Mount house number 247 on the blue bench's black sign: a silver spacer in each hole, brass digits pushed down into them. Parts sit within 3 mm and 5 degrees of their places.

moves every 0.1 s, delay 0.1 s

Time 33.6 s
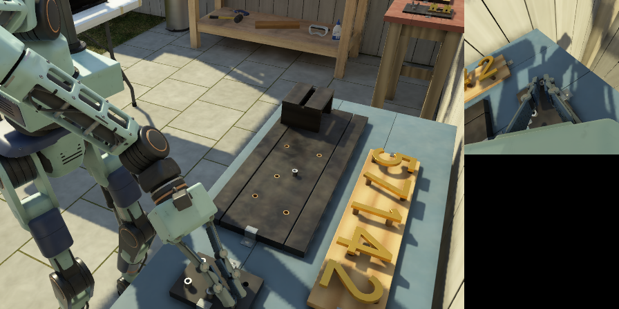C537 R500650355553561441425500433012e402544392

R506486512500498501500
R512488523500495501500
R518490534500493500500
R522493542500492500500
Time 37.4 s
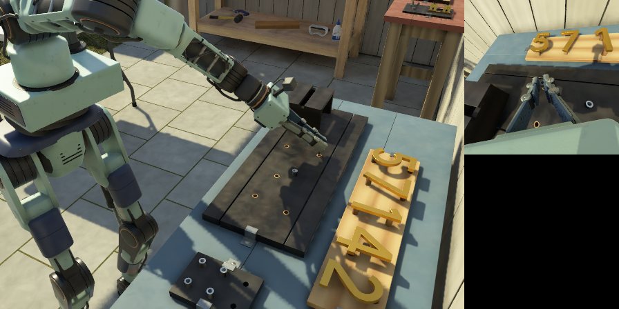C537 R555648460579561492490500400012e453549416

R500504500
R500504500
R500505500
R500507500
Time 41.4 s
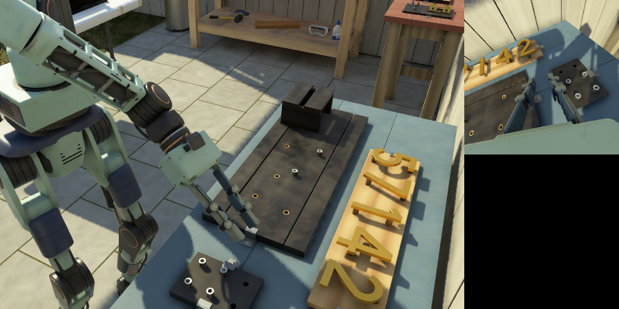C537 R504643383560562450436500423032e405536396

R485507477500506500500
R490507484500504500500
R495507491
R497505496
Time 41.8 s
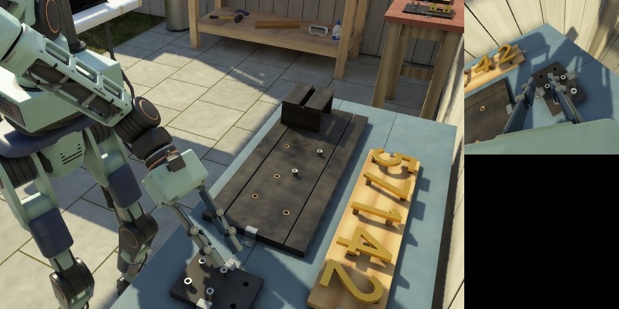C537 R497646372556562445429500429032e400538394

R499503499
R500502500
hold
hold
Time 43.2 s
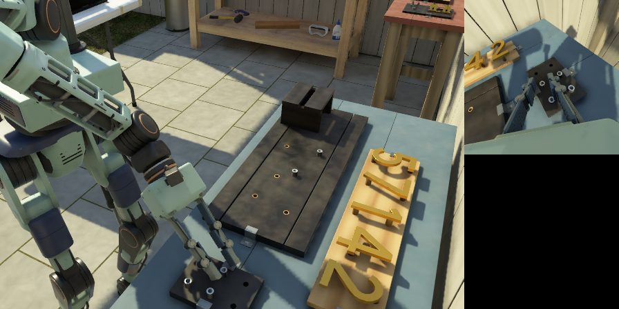C537 R496652371556562444429500429032e400543393

hold
R500500500
R500500500500500500468
hold
hold
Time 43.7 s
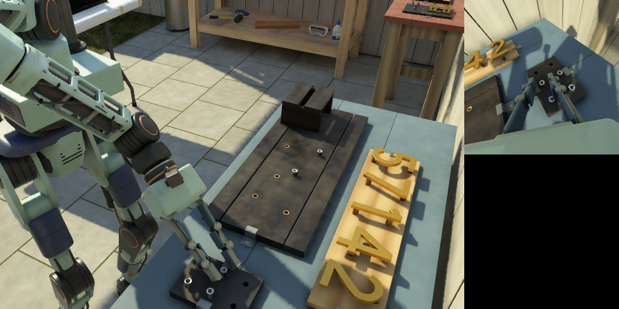C537 R496653371556562444429500429030e401544392

hold
hold
hold
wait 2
R500497500
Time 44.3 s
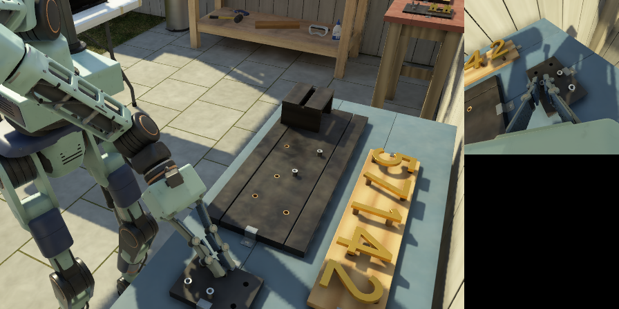C537 R496653371556562444429500429012e401544392

R500492500
R500487500
R501485501
R502485506500499500500
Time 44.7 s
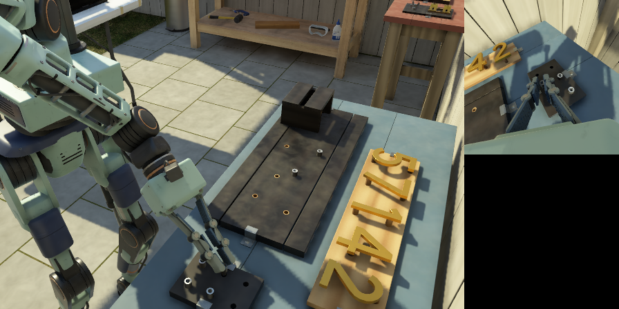C537 R496649371556562444429500429012e400541393

R504486512500498500500
R509487523500495500500
R514490535500492500500
R518493543500491500500
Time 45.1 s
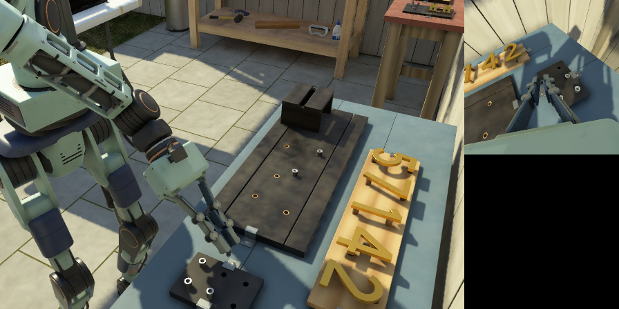C537 R499643379559562448433500426012e401535396

R519495547500490500500
R519498548500489500500
R520498548500489500500
R520499547500489500500
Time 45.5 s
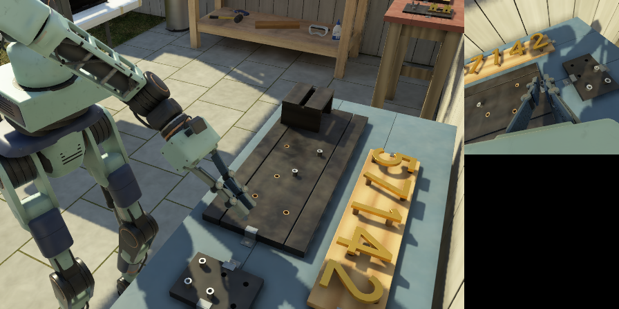C537 R507641399566562457445500416012e408534398

R520499549500489500500
R519499549500489500500
R519498549500489500500
R519499548501489500500
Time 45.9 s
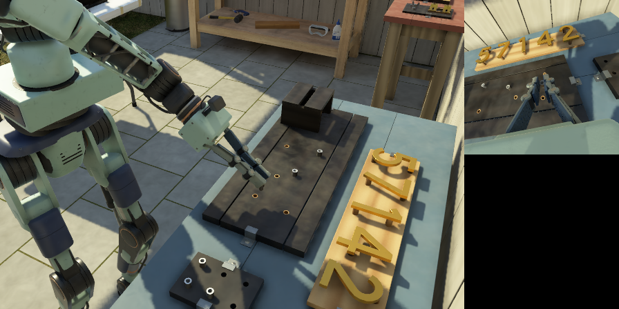C537 R516640421572562468460500408012e418535400

R519499548501489500500
R519498548500489500500
R520498549500489500500
R519501548500489500500
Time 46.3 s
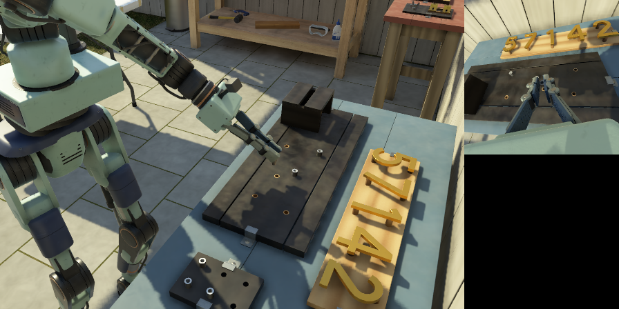C537 R525639442576562480475500403012e429537404

R518503545500489500500
R516504541501491500500
R513505535501492500500
R510506525500494500500
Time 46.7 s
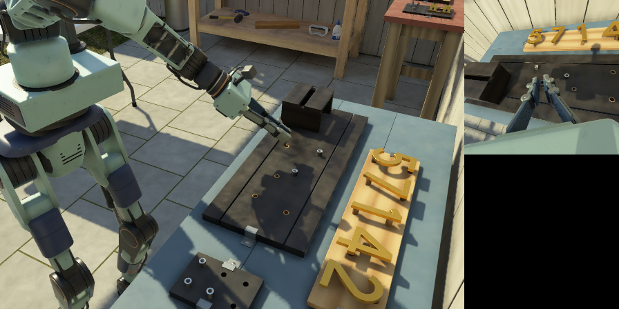C537 R533641461578562492490500401012e441540410

R507507517500496500500
R503506510500498500500
R501504504
R501503501
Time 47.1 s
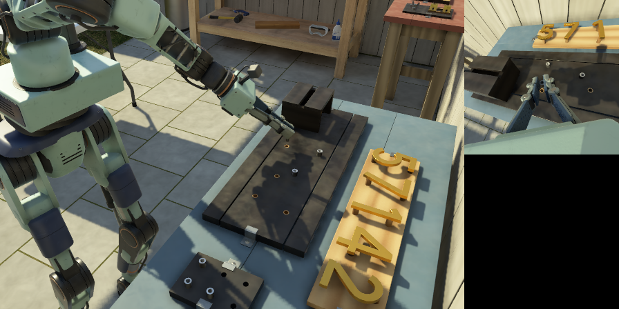C537 R535644468578562496495500400012e446543412

hold
hold
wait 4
R499504505
R499508509
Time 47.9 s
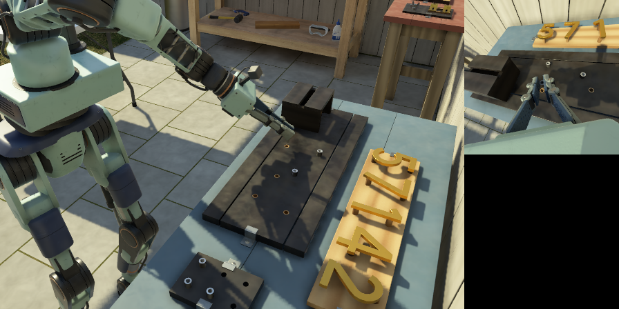C537 R536644468578562496495500400012e447544412

R500510506
R500509502
R500507500
R500505500
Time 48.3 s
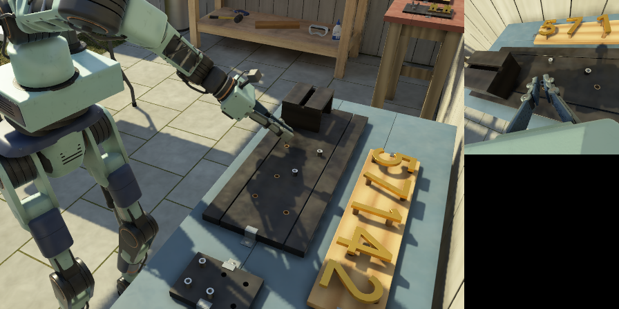C537 R535648470578562496495500400012e450548413

R500504500
R500504500
R500505500
R500506500
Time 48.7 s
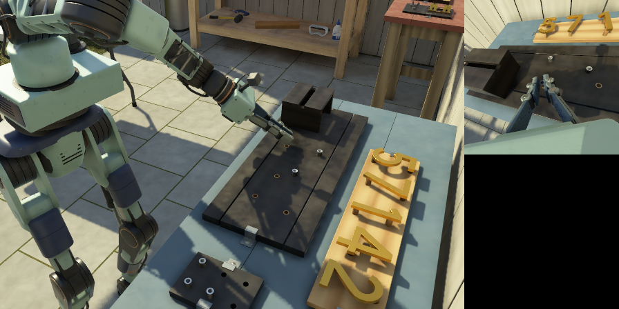C537 R535650470578562496495500400012e450550413

R500505500
R500504500
hold
hold
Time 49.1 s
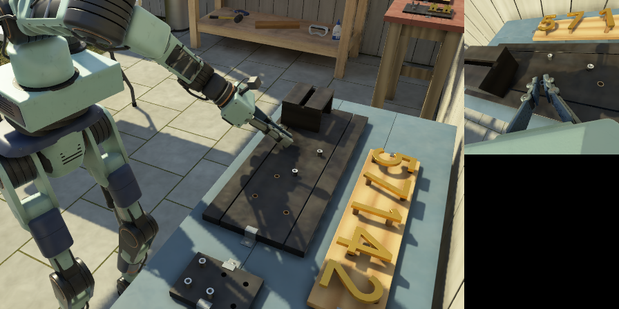C537 R535652470578562496495500400012e451552413

R500501500500500500520
hold
hold
hold
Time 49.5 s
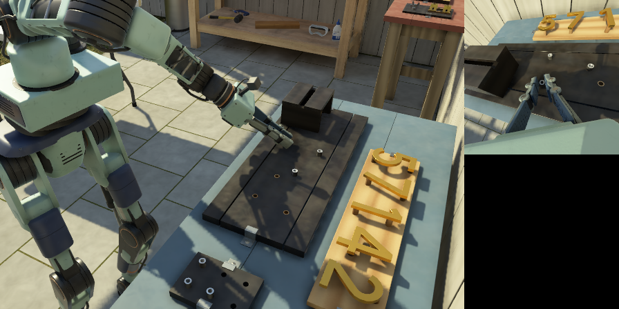C537 R535652470578562496495500400023e451552413

hold
hold
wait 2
R500496500
R500491500
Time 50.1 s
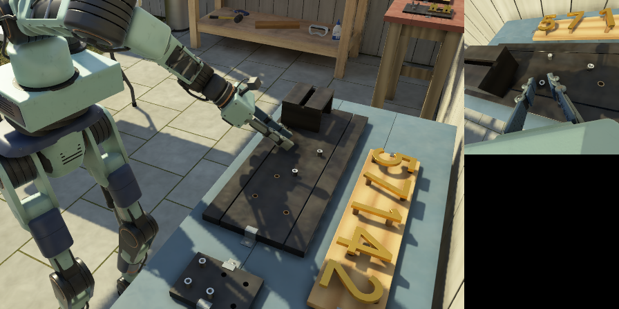C537 R535652470578562496495500400032e451552413

R500487500
R500485499
R498485494500501500500
R495486488500502500500
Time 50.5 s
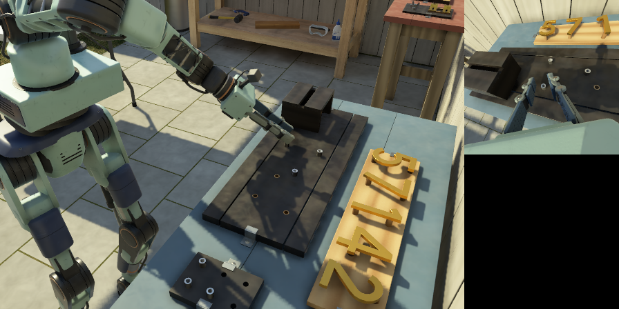C537 R535646470578562496495500400032e449548413

R490488476500505500500e483484493
R486491465500508500500e479485490
R482495455500509500500e474489486
R481497451500510500500
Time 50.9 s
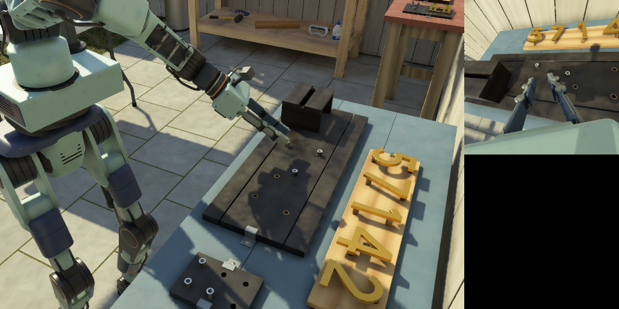C537 R530641458578562489486500401032e442541410

R480499450500511500500
R481500451500511500500
R481501450500511500500
R480501449500511500500
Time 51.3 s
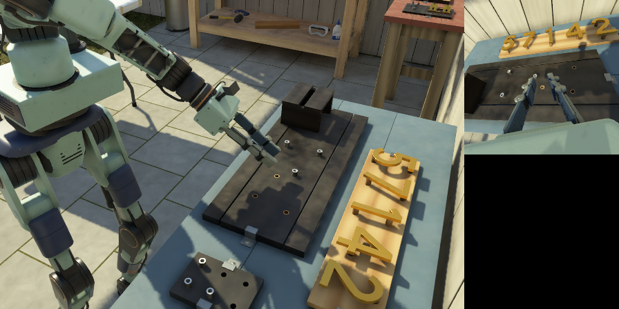C537 R521641436575562477470500405032e429538404

R480501450499511500500
R481501451499511500500
R481500451500511500500
R481500451500511500500
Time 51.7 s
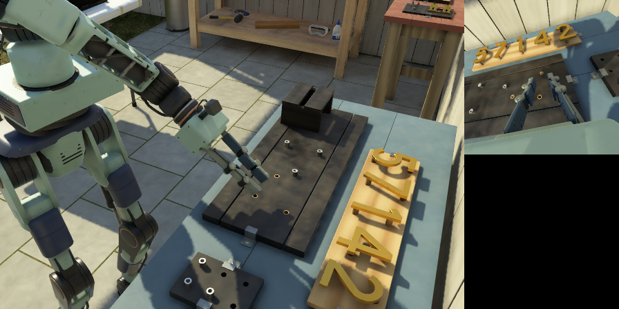C537 R512641414570562465455500411032e417536399

R480501451500511500500
R480501450499511500500
R480500451499510500500
R480500450500511500500
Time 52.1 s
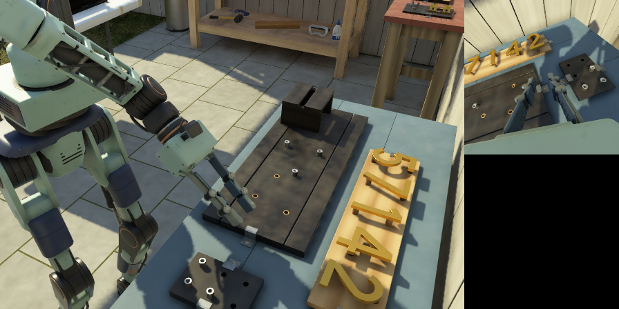C537 R503642392564562454441500419032e406535397

R480502451500511500500
R482504454500510500500
R484506459500509500500
R486507466500508500500
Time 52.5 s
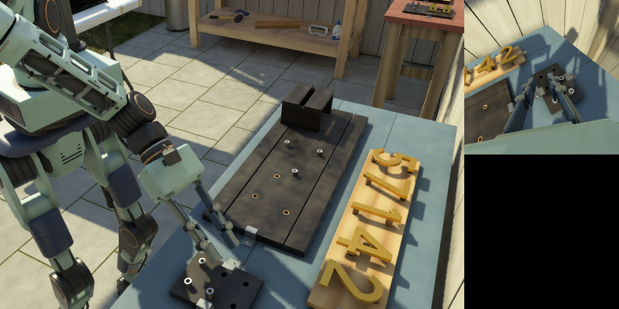C537 R495643371556562445429500429032e398535396

R489508474499506500500
R493507483499504500500
R496506490
R498505496500501500500
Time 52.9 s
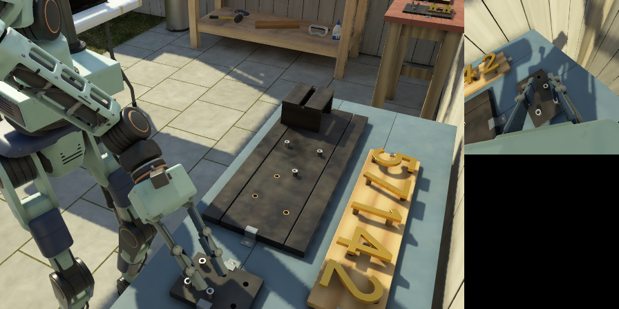C537 R491646361551561440424500435032e396538394

hold
R500501500
R501501500
hold
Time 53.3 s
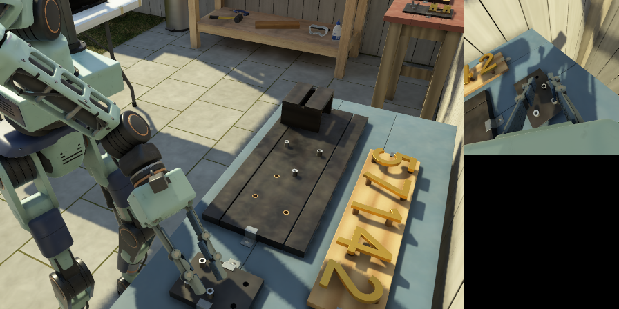C537 R490647360551561440424500435032e396539394

R500500500
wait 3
R500503500
R499507500
R499510500
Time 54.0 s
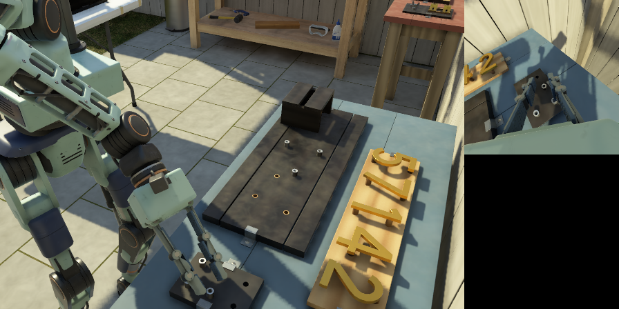C537 R490647360551561440424500435032e396540393

R500510500
R501508500
R500506500
R500504500
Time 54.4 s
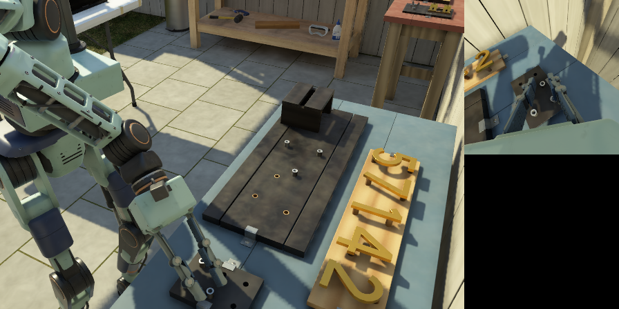C537 R490652360551561440424500435032e396544392

hold
hold
R500500500500500500468
hold
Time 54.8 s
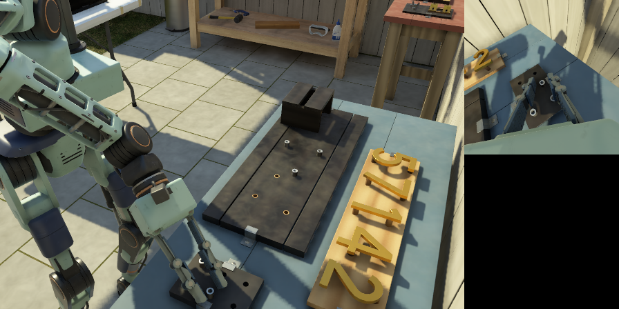C537 R490653360551561440424500435032e396545392

hold
hold
hold
hold
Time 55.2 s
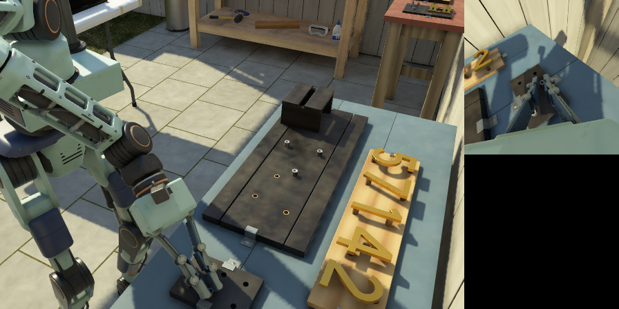C537 R490653360551561440424500435012e396545392

hold
hold
R499496500
R499491500
R500487500
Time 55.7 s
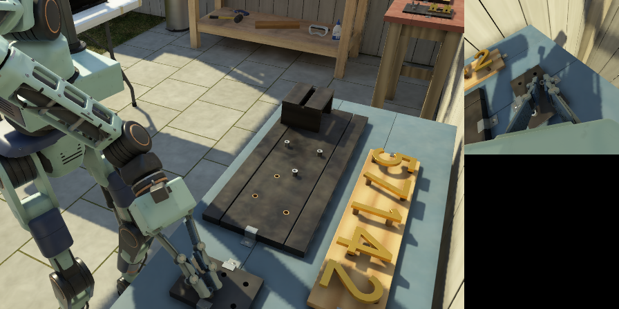C537 R490652360551561440424500435012e396544392

R501485501
R503485506500499500500
R506486513500497500500e504484508
R511487524500494500500e507486508
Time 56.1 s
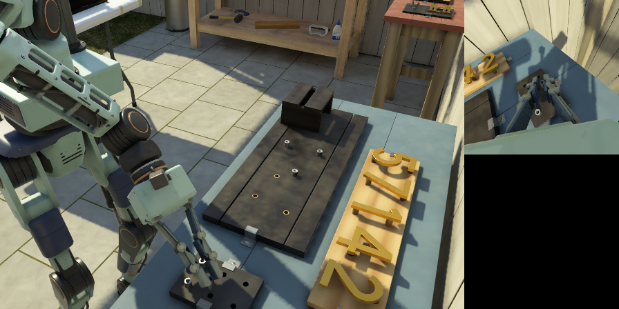C537 R491645362552561440424500434012e396538394

R516489536500492500500
R520493544500491500500
R522495549500489500500
R523497550500489500500
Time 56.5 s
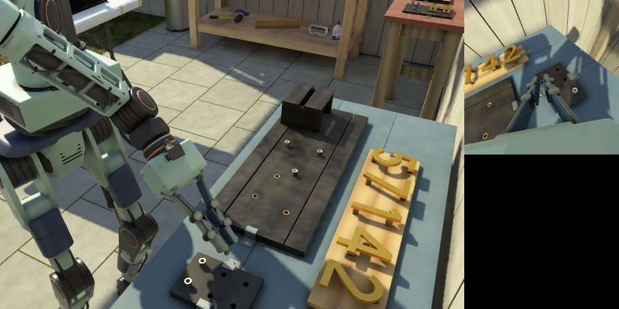C537 R498641378559561447433500426012e400533397

R523498551500488500500
R523499550500488500500
R522499550500489500500
R522498550500489500500
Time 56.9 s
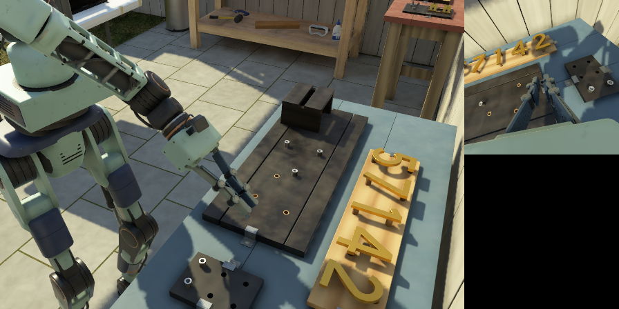C537 R509640401567561458447500415012e408534398

R522499549500489500500
R522501550501488500500
R521502548501489500500
R519503542500491500500
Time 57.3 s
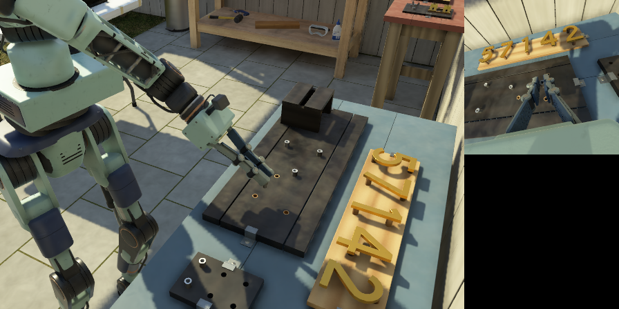C537 R518640422573562470462500407012e419535401

R516505535500492500500
R511507525500494500500
R508507518500495500500
R505506510
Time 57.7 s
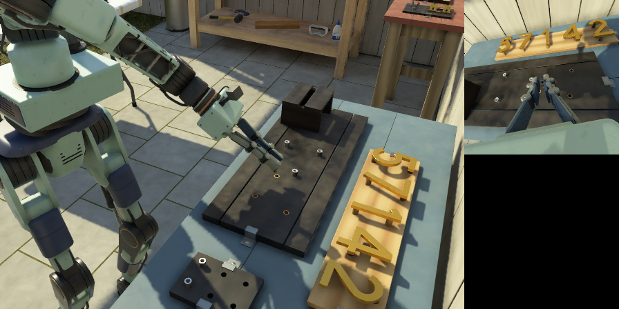C537 R524642435575562477471499404012e429539403

R502505505
hold
R500501500
hold
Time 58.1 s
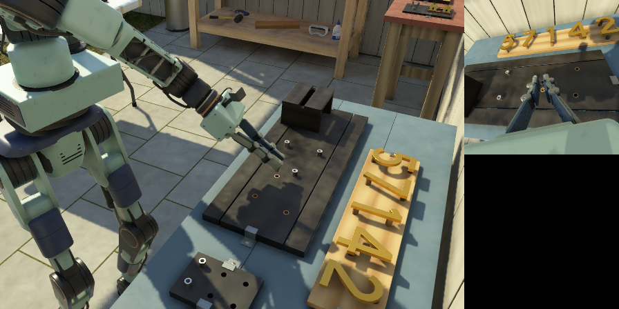C537 R526644438576562479473499404012e432541403

hold
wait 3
R501504504
R501508507
R501509505
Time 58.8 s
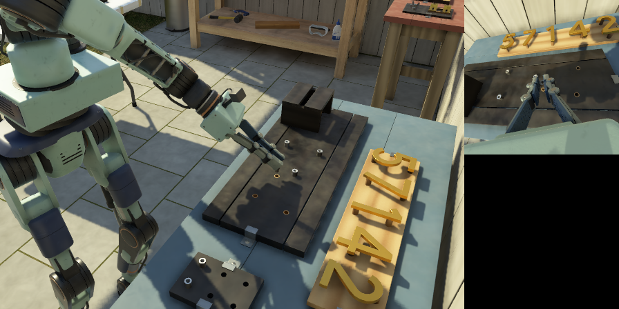C537 R526646439576562479474499404012e432542403

R501509502
R500507500
R500505499
R500504499
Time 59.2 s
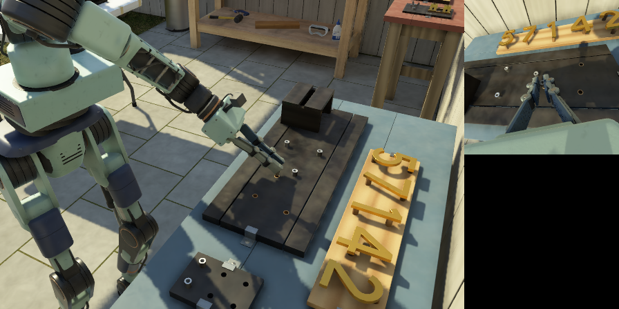C537 R526649440576562479474499404012e435546403

R500504500
R500505500
R500506500
R500505500
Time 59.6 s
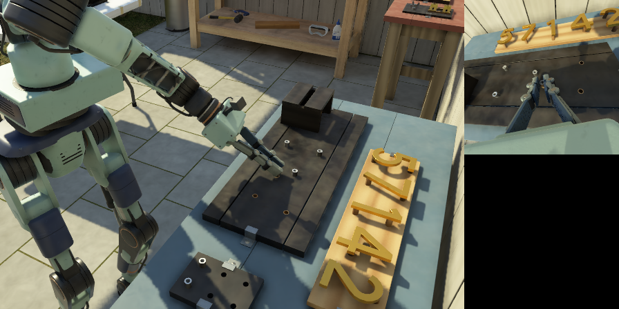C537 R526651440576562479473499404012e435548402

R500504500
hold
hold
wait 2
R500501500501500500520
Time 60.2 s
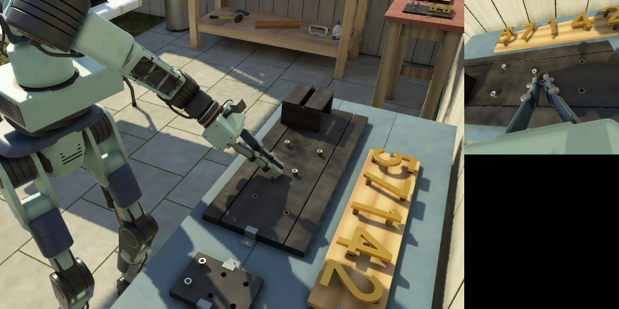C537 R526652440576561479473499404012e436550402

hold
hold
R500500500
hold
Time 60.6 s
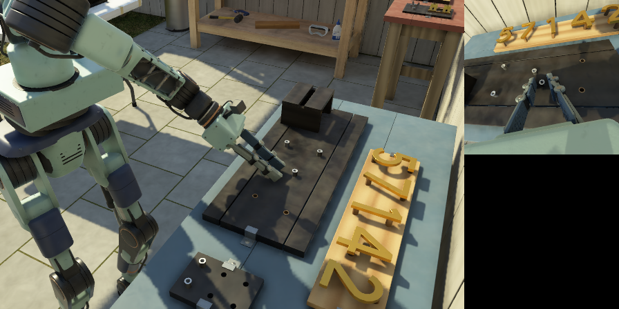C537 R526653440576562479473500404032e435550402

hold
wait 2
R500495500
R500491500
R500487500
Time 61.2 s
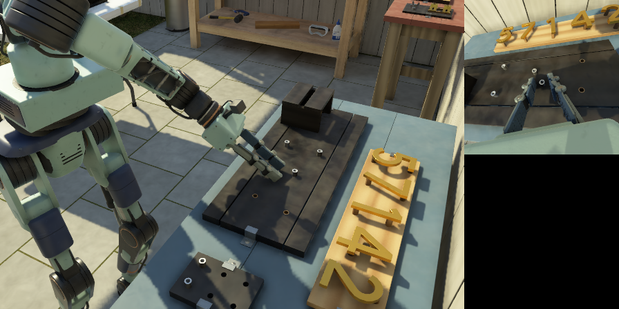C537 R526652440576562479473500404032e435549402

R500485500
R497484495500501500500
R492486488500503500500
R486489477500506500500
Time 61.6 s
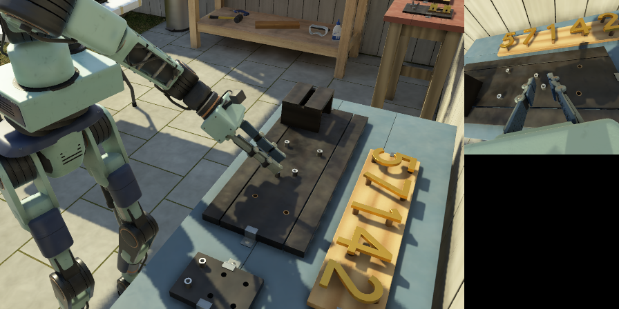C537 R526646439576562479473500404032e433543403

R479492466500508500500
R474494457500510500500
R471497453500511501500
R471500453500512501500
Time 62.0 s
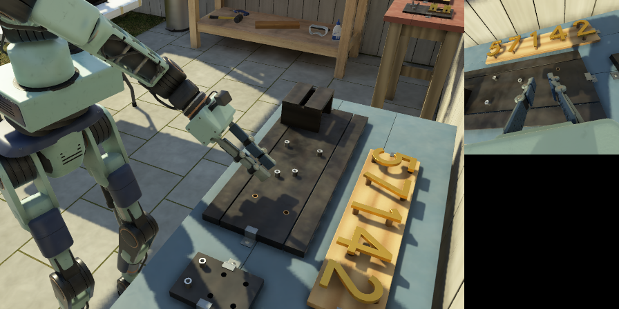C537 R517642425573562470462500408032e422538400

R471501452500512501500e473491496
R471500452500512501500e473491497
R471501453500512500500e474494498
R471503453500512500500e475496498
